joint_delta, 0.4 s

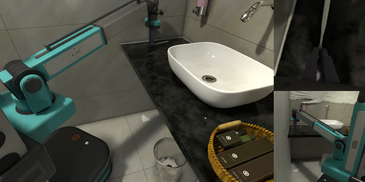R joints 14 102 329 0 -102 -162, 859 -195 758, 1 0 -100, -53 -85 0, 9. Torso joints 328. Camera -240 -675 1195, 71 39 -59, 48 -88 -1

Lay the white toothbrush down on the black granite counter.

R501500503503493500516
